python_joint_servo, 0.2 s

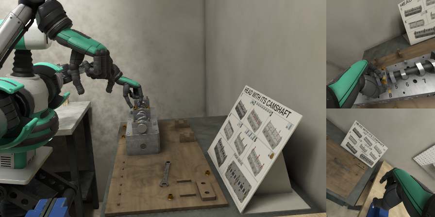R joints 112 87 -46 120 -81 108 -146, 347 -347 1215, 0 0 -100, 100 1 0, 30, tips 15 16 125, 15 78 126, 6 44 74, -10 40 66, -22 39 59. L joints 107 97 -82 144 71 -74 67, 407 281 1015, 9 -15 -98, -97 -25 -5, 10, tips 15 -29 124, 16 -64 125, 6 -45 71, -10 -39 63, -22 -40 58. Torso joints 216. Base. Camera 466 -1036 1341, 5 97 -26, 100 -6 -5
right.servo_j([1.957, 1.510, -0.804, 2.089, -1.412, 1.884, -2.556])
right.gripper.move(0.030)
right.move_thumb(0.015, 0.016, 0.125)
right.move_index(0.015, 0.078, 0.126)
right.move_middle(0.006, 0.044, 0.074)
right.move_ring(-0.010, 0.040, 0.066)
right.move_little(-0.022, 0.039, 0.059)
left.servo_j([1.875, 1.700, -1.435, 2.508, 1.239, -1.294, 1.165])
left.gripper.move(0.010)
left.move_thumb(0.015, -0.029, 0.124)
left.move_index(0.016, -0.064, 0.125)
left.move_middle(0.006, -0.045, 0.071)
left.move_ring(-0.010, -0.039, 0.063)
left.move_little(-0.022, -0.040, 0.058)
torso.move(0.216)
base.move(0.000, 0.000, 0.000)

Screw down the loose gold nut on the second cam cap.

right.move_little(-0.021, 0.039, 0.060)
left.servo_j([1.876, 1.641, -1.412, 2.497, 1.239, -1.367, 1.094])
left.gripper.move(0.015)
left.move_thumb(0.015, -0.026, 0.124)
left.move_index(0.015, -0.068, 0.125)
left.move_middle(0.006, -0.045, 0.072)
left.move_ring(-0.010, -0.039, 0.065)
